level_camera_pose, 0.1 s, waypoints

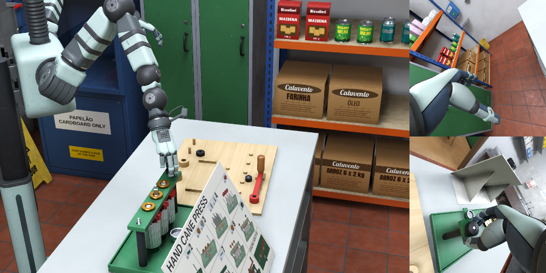R -119 852 1416, -1 100 0, 28 0 -96, 37, tips 13 14 105, 20 64 105, 5 64 105, -8 34 54. L -246 767 2240, 0 100 0, -93 0 -36, 81, tips 13 10 103, 18 -89 104, 3 -89 105, -11 -90 102. Base. Camera 1013, -1 47 88, 100 3 0
R470713604499600500528500404037t500500500i500500500m500500500r500500500 L439692810500600500407500464081t500500500i500500500m500500500r500500500 B500500500

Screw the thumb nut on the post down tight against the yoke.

R470713604500600500569500428037i500499500m500500499r500500501
